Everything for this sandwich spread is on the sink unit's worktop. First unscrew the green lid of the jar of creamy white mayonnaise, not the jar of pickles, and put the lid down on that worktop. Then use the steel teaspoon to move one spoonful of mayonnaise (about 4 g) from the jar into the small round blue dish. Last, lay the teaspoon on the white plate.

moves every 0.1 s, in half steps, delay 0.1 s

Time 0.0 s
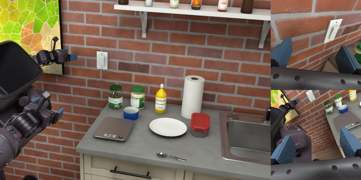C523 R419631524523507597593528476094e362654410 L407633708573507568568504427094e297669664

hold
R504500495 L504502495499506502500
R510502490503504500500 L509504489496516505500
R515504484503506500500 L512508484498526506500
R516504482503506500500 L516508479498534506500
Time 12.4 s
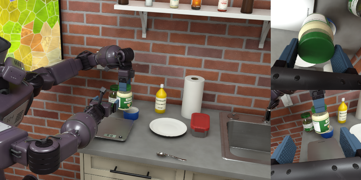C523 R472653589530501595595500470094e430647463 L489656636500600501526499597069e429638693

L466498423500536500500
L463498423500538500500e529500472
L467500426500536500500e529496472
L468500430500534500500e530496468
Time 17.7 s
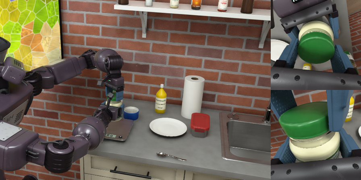C523 R479668610531502595595499469083e436662485 L478658609501600501424500565069e439632682

L498494496497394500500
L498494496497394500500
L498494496497392500500
L497492498497392500500e496490502
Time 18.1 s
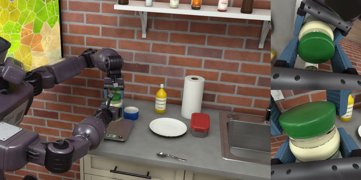C523 R479669610531502595595500469083e436662485 L478658609500600501400500495069e439630683

L497494498498392499500e496484499
L500494497498392499500
L500494497497392500500
L501494498498392499500
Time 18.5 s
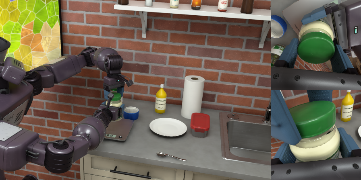C523 R479668610531502595595500469083e436662485 L478657609500600502433501426069e438628683

L500494497498392499500
L500494497498392499500
L498494499498392499500e496490502
L500494500498392499500
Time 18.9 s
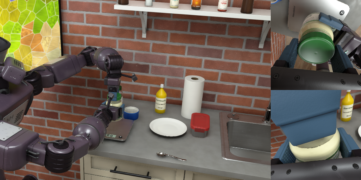C523 R479668610531502595595500469083e436662485 L478657609500600501504501400069e438627682

L501494498500394497500
L501492498500394497500
L498494499500392497500e496486499
L500494500498392499500
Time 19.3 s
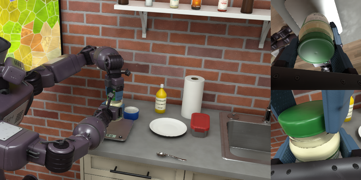C523 R479668611531502595595499469083e436662485 L478657609500600501572501431069e437626683

L500494500498392499500
L500498500500400500500
L500494500500436500500
L498486499500474500500
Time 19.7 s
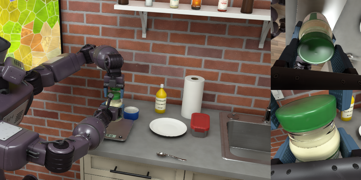C523 R479669611531502595595499469083e436662485 L478656609500600500600500496069e437624683

R498494499
hold
hold
hold
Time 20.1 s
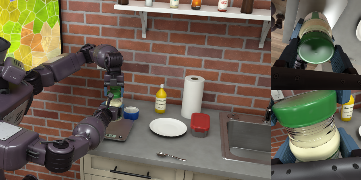C523 R479669610531502595595499469083e436662485 L478654608500600500600500501069e437623682

hold
Le496486499
Le490472500
Le490468497
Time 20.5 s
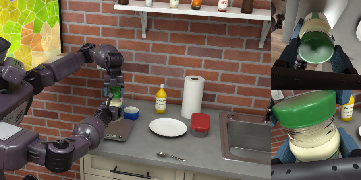C523 R479669611531502595595499469083e436662485 L478655608500600500600500501069e436623682

Le489474501
Le491476498
Le491476498
Le491472495
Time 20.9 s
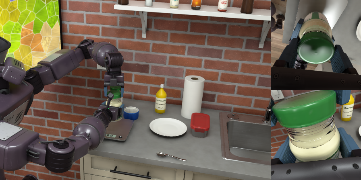C523 R479669611531502595595499469083e436662485 L478655609500600500600500501069e434617682

L500494500e492472494
L511476493500506500500e501476486
L525460481500514500500
L552470462500514500500
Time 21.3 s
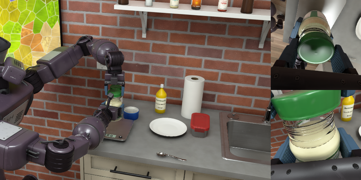C523 R479669611531502595595499469083e436662485 L479651608500600500600500498069e433611681

L576492448501512498500
L585524442501510498500
L581548444500510500500
L570570453500510500500e545528442
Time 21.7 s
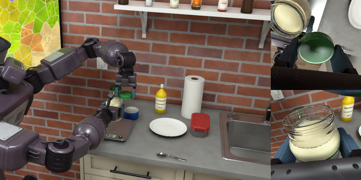C523 R479669611531502595595499469083e436662485 L495652598500600501599500489069e443611669

L560584458500510497500e541534448
L549592462500510497500e536538454
L546598467498510499500e533544457
L543600470500508500500e532548456
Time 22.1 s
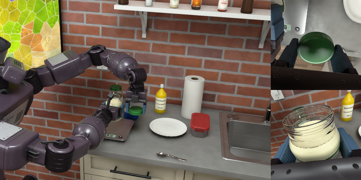C523 R479669610531502595595499469083e436662485 L507669589500600501598500482069e452618657

L541602471500508500500e530550455
L537604473498508499500e528554458
L530602478498506499500e522554462
L518586486e515546474
